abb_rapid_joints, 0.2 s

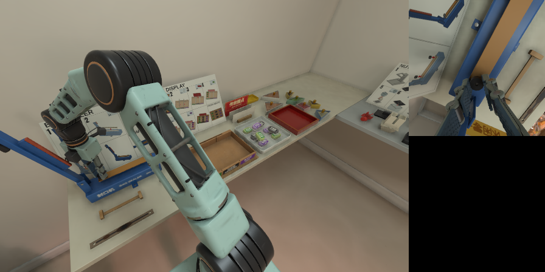R joints -10 42 21 85 -15 55 81, 549 237 107, 0 3 -100, -73 -68 -3, 23. Torso joints 350. Base. Camera -10 91 672, 62 -40 -68, -54 -84 0
MoveAbsJ [-10.0,41.8,20.7,84.6,-14.7,55.2,81.2], vmax, fine, tool0;
g_MoveTo 23.1;
Set_torso [350.1];
Set_base [0.0,0.0,0.0];

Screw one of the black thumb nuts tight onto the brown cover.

MoveAbsJ [-10.2,41.7,20.4,84.7,-14.7,55.0,82.1], vmax, fine, tool0;
g_MoveTo 0.0;
Set_base [-0.1,-0.2,0.0];
